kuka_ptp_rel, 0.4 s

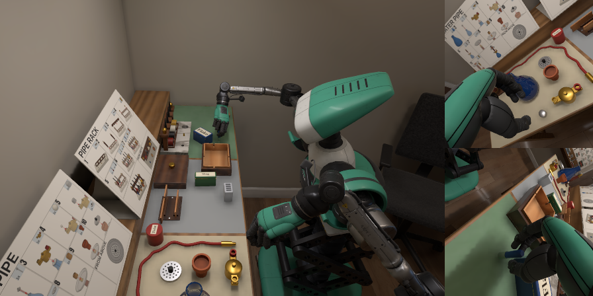R joints 112 92 -95 91 -50 85 73, 456 -442 49, 27 5 -96, -16 99 1, 17, tips 15 30 124, 24 63 125, 7 62 125, -10 40 66, -22 39 60. L joints 110 101 -46 128 102 -95 30, 373 360 262, 0 0 -100, -100 -1 0, 31, tips 15 -24 124, 23 -70 125, 6 -70 125, -10 -41 66, -21 -39 59. Torso joints 131. Base. Camera 533 805 867, -6 -80 -59, -100 4 5

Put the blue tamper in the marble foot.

R: GRIP(5.0)
R: SET_thumb({thumb_x 0.2, thumb_y 3.9, thumb_z 0.0})
R: SET_index({index_x 0.1, index_y -6.3, index_z 0.1})
R: SET_middle({middle_x 0.0, middle_y -5.8, middle_z 0.1})
